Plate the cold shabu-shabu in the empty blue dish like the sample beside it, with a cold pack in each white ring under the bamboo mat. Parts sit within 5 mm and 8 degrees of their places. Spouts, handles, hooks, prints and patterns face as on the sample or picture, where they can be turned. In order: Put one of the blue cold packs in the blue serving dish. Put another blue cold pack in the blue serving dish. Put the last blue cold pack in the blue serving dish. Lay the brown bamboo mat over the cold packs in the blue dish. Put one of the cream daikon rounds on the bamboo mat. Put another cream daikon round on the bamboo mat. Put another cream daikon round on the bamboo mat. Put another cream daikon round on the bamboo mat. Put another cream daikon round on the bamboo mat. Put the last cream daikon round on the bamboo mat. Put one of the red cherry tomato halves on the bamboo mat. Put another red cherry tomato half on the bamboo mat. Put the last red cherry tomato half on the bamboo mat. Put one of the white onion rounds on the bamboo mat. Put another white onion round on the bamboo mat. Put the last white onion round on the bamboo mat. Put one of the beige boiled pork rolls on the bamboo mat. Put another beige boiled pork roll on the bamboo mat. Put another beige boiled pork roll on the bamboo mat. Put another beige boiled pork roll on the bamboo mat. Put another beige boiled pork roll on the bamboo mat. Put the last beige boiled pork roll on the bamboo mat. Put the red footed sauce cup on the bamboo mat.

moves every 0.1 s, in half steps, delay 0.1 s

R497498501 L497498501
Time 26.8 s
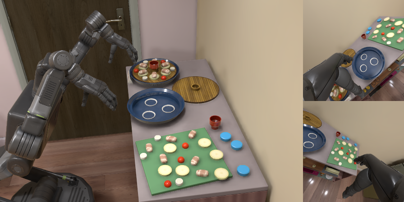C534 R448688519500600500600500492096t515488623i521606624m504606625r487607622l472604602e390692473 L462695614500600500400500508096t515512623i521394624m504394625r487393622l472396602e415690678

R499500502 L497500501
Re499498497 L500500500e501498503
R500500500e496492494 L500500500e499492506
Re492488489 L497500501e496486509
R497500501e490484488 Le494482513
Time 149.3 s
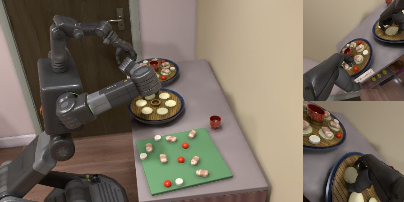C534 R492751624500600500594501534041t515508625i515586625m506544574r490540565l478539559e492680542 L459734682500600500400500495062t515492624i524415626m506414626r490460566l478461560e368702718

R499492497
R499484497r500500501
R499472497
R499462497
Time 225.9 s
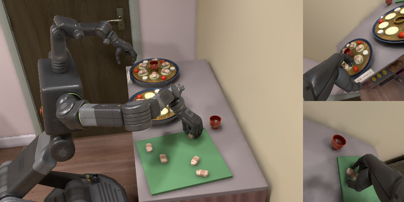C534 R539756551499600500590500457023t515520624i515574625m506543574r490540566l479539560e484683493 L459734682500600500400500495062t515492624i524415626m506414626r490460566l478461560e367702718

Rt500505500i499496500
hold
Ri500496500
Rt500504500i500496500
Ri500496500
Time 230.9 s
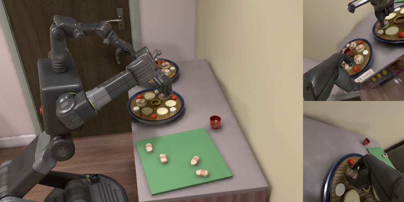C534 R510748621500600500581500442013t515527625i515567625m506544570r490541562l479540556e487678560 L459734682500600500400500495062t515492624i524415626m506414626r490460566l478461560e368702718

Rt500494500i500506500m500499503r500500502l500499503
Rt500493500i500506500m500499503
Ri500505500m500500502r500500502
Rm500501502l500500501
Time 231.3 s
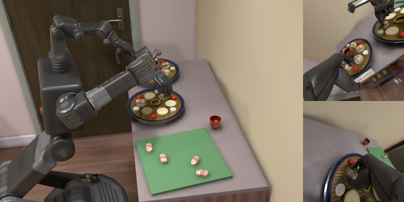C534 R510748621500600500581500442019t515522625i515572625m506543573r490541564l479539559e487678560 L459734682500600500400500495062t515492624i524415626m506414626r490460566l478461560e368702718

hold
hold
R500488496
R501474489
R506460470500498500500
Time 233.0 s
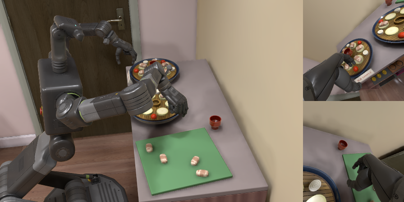C534 R526738560500600500586500450023t515520625i515574625m506544574r490541566l479539560e481674495 L459734682500600500400500495062t515492624i524415626m506414626r490460566l478461560e367702718

R527500388
R527498388500496500500
R527498388500496500500
R527502388498494499500e449560423
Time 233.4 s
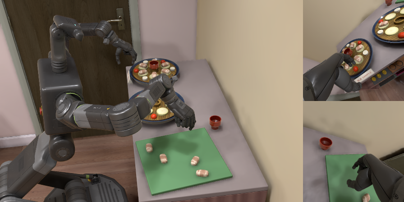C534 R531738537499600501588501453023t515520625i515574625m506544574r490541566l479539560e471682476 L459734682500600500400500495062t515492624i524415626m506414626r490460566l478461560e367702718

R525508392498494499500e450558435
R522522402
R521536419500498500500
R513542446500498500500
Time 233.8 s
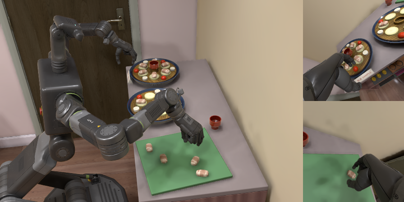C534 R536740517499600500590501456023t515520625i515574625m506544574r490541566l479539560e463691467 L459733682500600500400500495062t515492624i524415626m506414626r490460566l478461560e367702718

R506536474
R502522492
hold
hold
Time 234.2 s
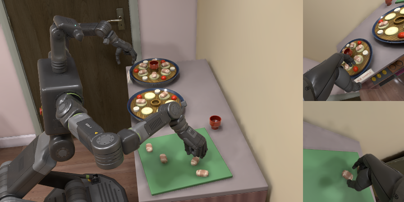C534 R538748510499600500590501456023t515520625i515574625m506544574r490541566l479539560e460696464 L459733682500600500400500495062t515492624i524415626m506414626r490460566l478461560e367702718

R497498501
hold
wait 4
R501498503
R500498504
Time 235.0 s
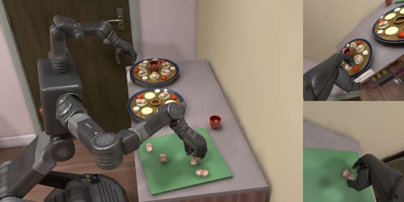C534 R538748510499600500590501456023t515520625i515574625m506544574r490541566l479539560e460696464 L459733682500600500400500495062t515492624i524415626m506414626r490460566l478461560e367702718

hold
hold
hold
R498506499
R498516499
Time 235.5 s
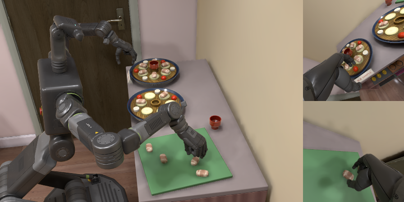C534 R538748510499600500590501456023t515520625i515574625m506544574r490541566l479539560e461696464 L459733682500600500400500495062t515492624i524415626m506414626r490460566l478461560e367702718

R500526500
R500530500
R500524500
R498516499
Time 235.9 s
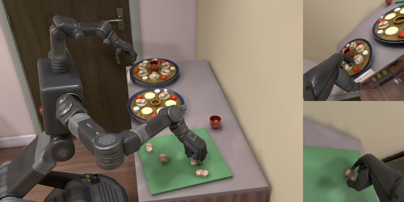C534 R538753510499600500590501456023t515520625i515574625m506544574r490541566l479539560e461697464 L459733682500600500400500495062t515492624i524415626m506414626r490460566l478461560e367702718

R497506501
hold
hold
R500498500
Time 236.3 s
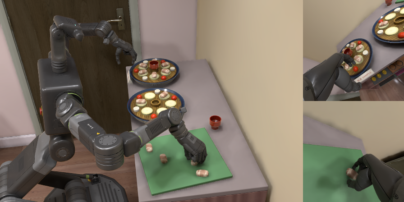C534 R538756510499600500590501456023t515520625i515574625m506544574r490541566l479539560e461697464 L459733682500600500400500495062t515492624i524415626m506414626r490460566l478461560e367702718

hold
Rt500506500i500495500
hold
Rt500506500i500495500
Rt500504500i500495500
Rt500503499i500497499m500500499l500500499
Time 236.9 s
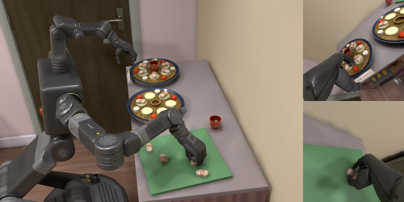C534 R538756510499600500590501456014t515527625i515569625m506544574r490541566l479539560e461697464 L459733682500600500400500495062t515492624i524415626m506414626r490460566l478461560e367702718

Rt500503499i500497499m500500498r500500498l500500498
Ri500497499m500500497
Rm500500497r500500498l501500498
R500490500
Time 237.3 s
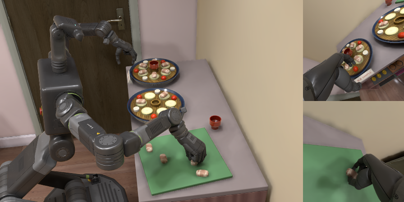C534 R538756510499600500590501456013t515527624i515567625m506544572r490541564l479539558e461697464 L459733682500600500400500495062t515492624i524415626m506414626r490460566l478461560e367702718

R500476500r500500499
R500468500
R498468499
R498476499
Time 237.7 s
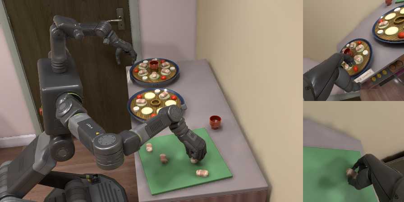C534 R538751510499600500590501456013t515527624i515567625m506544571r490541563l479539557e461697464 L459733682500600500400500495062t515492624i524415626m506414626r490460566l478461560e367702718

hold
hold
hold
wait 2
R496482507500496500500
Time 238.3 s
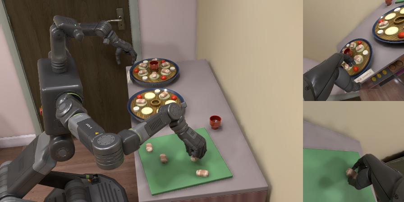C534 R538749510499600500590501456013t515527624i515567625m506544571r490541563l479539557e461696464 L459733682500600500400500495062t515492624i524415626m506414626r490460566l478461560e367702718

R493468519500494500500
R480462548501486498500
R468468578500476500500
R462478595500470500500
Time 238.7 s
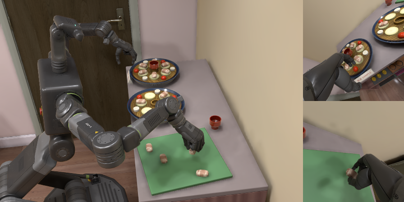C534 R535743519500600500594500466013t515527624i515567625m506544571r490541563l479539557e462694465 L459733682500600500400500495062t515492624i524415626m506414626r490460566l478461560e367702718

R460488603500468500500
R458496602500468500500
R457498604500466500500
R457498604502466501500e534472539
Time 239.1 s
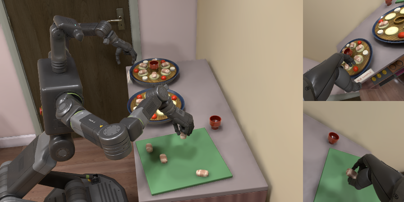C534 R526742541500600499599500489013t515527624i515567625m506544571r490541563l479539557e469690471 L459734682500600500400500495062t515492624i524415626m506414626r490460566l478461560e367702718

R458498602502468501500e537468547
R457498604500468500500
R457498604500466500500
R458500602502466501500
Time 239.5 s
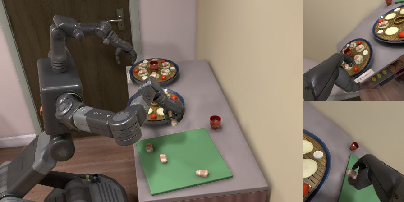C534 R518742560500600499600500510013t515527624i515567625m506544571r490541563l479539557e475685479 L459733682500600500400500495062t515492624i524415626m506414626r490460566l478461560e367702718

R458500602502468501500e538478563
R461506597502470501500e535478569
R464512589502472501500
R471520566500478500500
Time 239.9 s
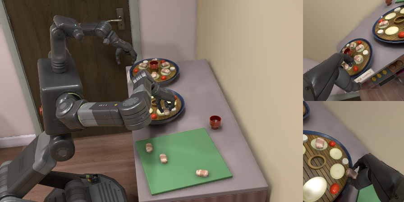C534 R509743584499600500594501535013t515527624i515567625m506544571r490541563l479539557e485680497 L459734682500600500400500495062t515492624i524415626m506414626r490460566l478461560e367702718

R481524542501486498500
R491518518503494499500
R496512504
hold
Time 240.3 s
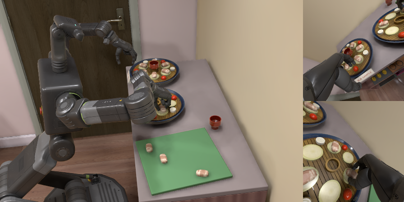C534 R507748590500600500591500541013t515527624i515567625m506544571r490541563l479539557e488682502 L459734682500600500400500495062t515492624i524415626m506414626r490460566l478461560e367702718

R499500497
hold
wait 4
R498498495
hold
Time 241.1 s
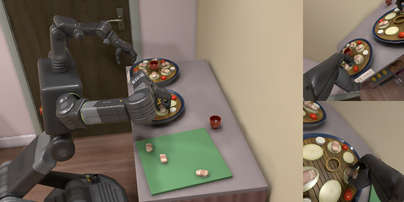C534 R507748590500600500591500541013t515527624i515567625m506544571r490541563l479539557e488682502 L459734682500600500400500495062t515492624i524415626m506414626r490460566l478461560e367702718

hold
hold
Ri500498500
Rt501500500i500499500
Rt500496500i500503500m500500502r500500502l500500502
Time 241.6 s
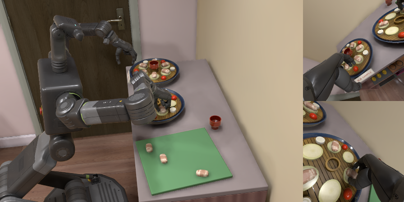C534 R507748590500600500591500541013t515527624i515567625m506544571r490541563l479539557e488682501 L459734682500600500400500495062t515492624i524415626m506414626r490460566l478461560e367702718

Rt500493500i500506500m500500503
Rt500493500
Rm500500502r500500502l500500501
R499496497t500498500l500500501
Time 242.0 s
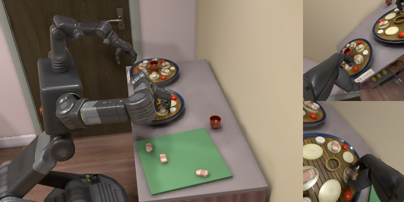C534 R507748590500600500591500541022t515521624i515573625m506544573r491541565l479539559e488682501 L459734682500600500400500495062t515492624i524415626m506414626r490460566l478461560e367702718

R500484491
R501472480
R504466453500502500500
R505466422500506500500
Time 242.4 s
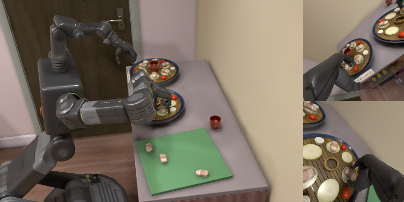C534 R507745588500600500591500541024t515520624i515574625m506544574r491540566l479539559e486681499 L459734682500600500400500495062t515492624i524415626m506414626r490460566l478461560e367702718

R507474401500508500500e447510409
R506486394500508500500
R504494390500510500500
R501498391500510500500
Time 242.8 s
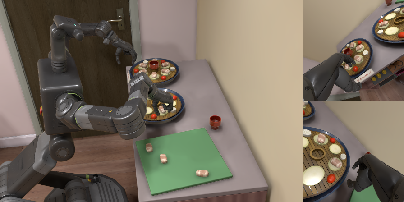C534 R509740567500600500594500535024t515520624i515574625m506544574r491540566l479539559e473686476 L459734682500600500400500495062t515492624i524415626m506414626r490460566l478461560e367702718

R501500391500508500500
R498500392500508500500
R496500391497510501500
R494500392497510501500
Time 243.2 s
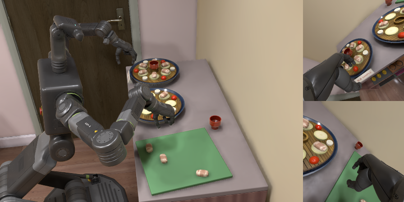C534 R508740544500600501596500529024t515520624i515574625m506544574r491540566l479539559e455699460 L459733682500600500400500495062t515492624i524415626m506414626r490460566l478461560e367702718

R492504395500508500500
R492510400500508500500
R492522413497508501500e424562478
R493532434497506501500
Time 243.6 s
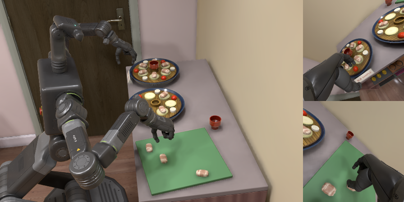C534 R507741524500600501597500524024t515520624i515574625m506544574r491540566l479539559e441709453 L459733682500600500400500495062t515492624i524415626m506414626r490460566l478461560e367702718

R496532464
R497526483
R500514496
R500504500
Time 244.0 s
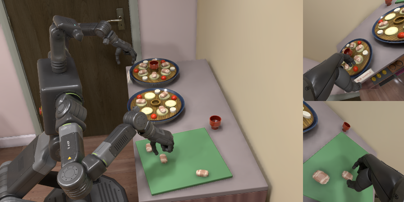C534 R506748514500600500598500521024t515520624i515574625m506544574r491540566l479539559e431717451 L459733681500600500400500495062t515492624i524415626m506414626r490460566l478461560e367702718

hold
hold
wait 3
R503498504
hold
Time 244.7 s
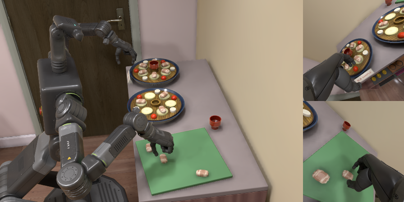C534 R506748515500600500598500521024t515520624i515574625m506544574r491540566l479539559e432717451 L459733682500600500400500495062t515492624i524415626m506414626r490460566l478461560e367702718

R501500503
hold
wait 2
R500504500500498500500
R500510500500494500500
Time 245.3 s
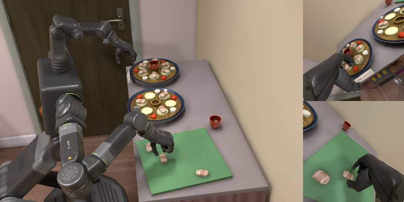C534 R506749515500600500598500521024t515520624i515574625m506544574r491540566l479539559e432717451 L459733682500600500400500495062t515492624i524415626m506414626r490460566l478461560e367702718

R500522500500494500500
R500532500500494500500
R500528500
R500518500
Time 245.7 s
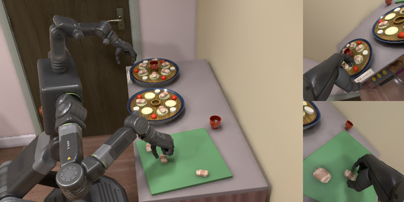C534 R506754515500600500597501526024t515520624i515574625m506544574r491540566l479539559e430718451 L459733682500600500400500495062t515492624i524415626m506414626r490460566l478461560e367702718

R499508502
hold
R500500500
hold
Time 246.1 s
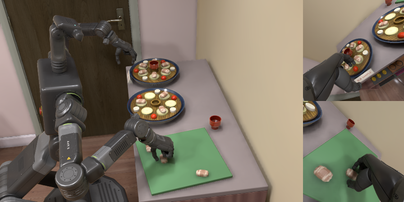C534 R506756515500600500597500526024t515520624i515574625m506544574r491540566l479539559e429718451 L459733682500600500400500495062t515492624i524415626m506414626r490460566l478461560e367702718

hold
Rt500505500i500496500
hold
Ri500496500
Rt500504500i500496500
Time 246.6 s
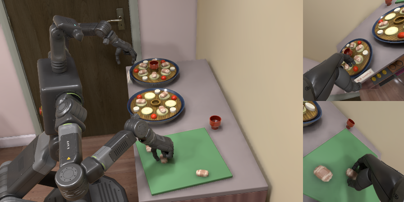C534 R506756515500600500597500525018t515524624i515571625m506544574r491540566l479539559e429718451 L459733682500600500400500495062t515492624i524415626m506414626r490460566l478461560e367702718

Ri500496500
Rt500499500i500499500
Rt500502500i500498500m500500499r499500498l500500499
Ri500497500m500500497l500500498
R502490501r500500497
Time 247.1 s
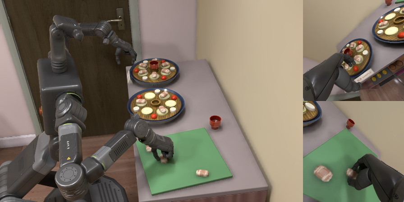C534 R506756515500600500597500525014t515526624i515567625m506544573r490540565l479539559e429718451 L459733682500600500400500495062t515492624i524415626m506414626r490460566l478461560e367702718

R502478501t500503499i500497499m500500498l500500498
R502470501i500497499m500500499
R500470500i500497499m500500499
R500476500t500503500
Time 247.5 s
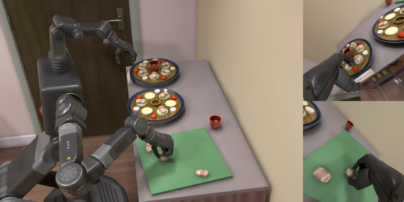C534 R506751515500600500597500525013t515527624i515566625m506544571r490540563l478539557e430717451 L459733682500600500400500495062t515492624i524415626m506414626r490460566l478461560e367702718

hold
hold
R499498502
hold
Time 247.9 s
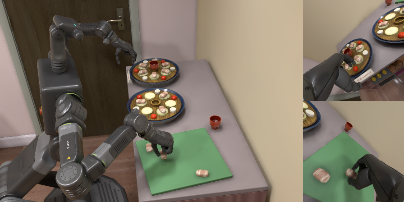C534 R506749515500600500597500525013t515527624i515566625m507544570r490540563l478539557e431717451 L459733682500600500400500495062t515492624i524415626m506414626r490460566l478461560e367702718

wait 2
R503484504
R504466511
R506452537500498500500
R510450565
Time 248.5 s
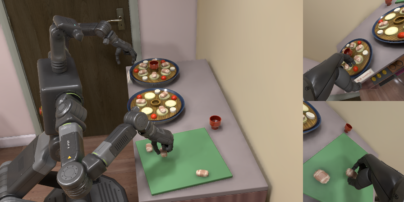C534 R506745517500600500597500526013t515527624i515566625m507544570r490540563l478539557e435714452 L459733681500600500400500495062t515492624i524415626m506414626r490460566l478461560e367702718

R513460589500496500500
R512476602500496500500
R509490607500496500500e589426546
R505496610500496500500
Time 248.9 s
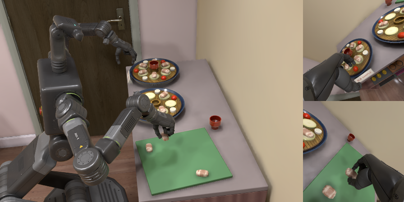C534 R509738536500600500596500528013t515527624i515566625m507544570r490540563l478539557e454699459 L459733682500600500400500495062t515492624i524415626m506414626r490460566l478461560e367702718

R502498608500494500500
R497498608502494501500
R494498606503496499500e572442580
R489498606503496499500
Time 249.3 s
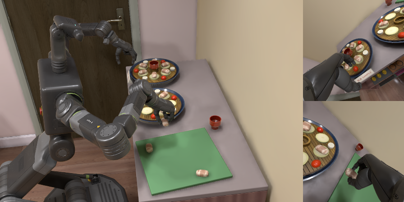C534 R509738559499600500595501532013t515527624i515566625m507544570r490540563l478539557e471685475 L459733682500600500400500495062t515492624i524415626m506414626r490460566l478461560e367702718

R486498605501496498500
R483498606500494500500
R479498604e547464604
R476498602502496501500e538470608
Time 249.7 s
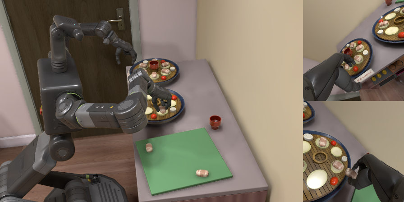C534 R506738582499600499594501535013t515527624i515566625m507544570r490540563l478539557e483677497 L459734682500600500400500495062t515492624i524415626m506414626r490460566l478461560e367702718

R471498602501494498500e530474609
R470498601501494498500
R465500601
R464508598502496501500
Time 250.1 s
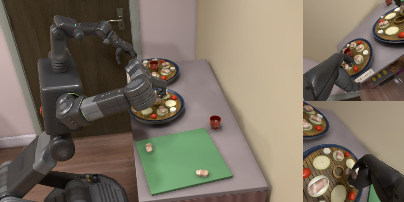C534 R500738604500600499592500538013t515527624i515566625m507544570r490540563l478539557e489672520 L459734682500600500400500495062t515492624i524415626m506414626r490460566l478461560e367702718

R465518588
R467530575503496499500
R475534550501496498500e503510562
R485534526e502512541
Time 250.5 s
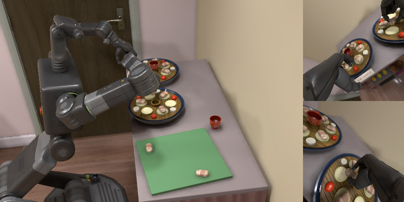C534 R494742620500600500592500540013t515527624i515566625m507544570r490540563l478539557e490674535 L459734682500600500400500495062t515492624i524415626m506414626r490460566l478461560e368702718

R494524508e502508519
R498514499502500501500
R499506497
R499500497
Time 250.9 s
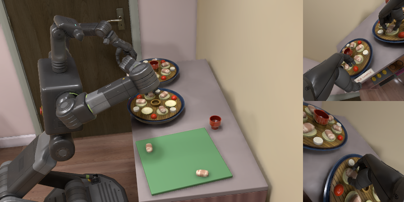C534 R492748624499600500591501541013t515527624i515566625m507544570r490540563l478539557e491676540 L459734682500600500400500495062t515492624i524415626m506414626r490460566l478461560e368702718

hold
hold
hold
hold
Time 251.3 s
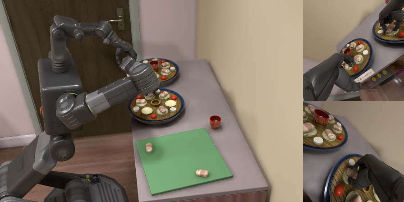C534 R492748624499600500591501541013t515527624i515566625m507544570r490540563l478539557e491676540 L459734682500600500400500495062t515492624i524415626m506414626r490460566l478461560e368702718

hold
R498496495
hold
hold
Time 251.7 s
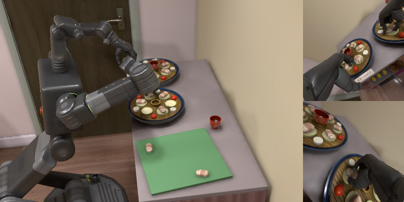C534 R492748624499600500591501541013t515527624i515566625m507544570r490540563l478539557e491676540 L459734682500600500400500495062t515492624i524415626m506414626r490460566l478461560e368702718

R497498496
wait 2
Ri500498500
Rt500499500i500502500m500500502r500500501l501500501
Rt500494500i500506500r500500502l501500502
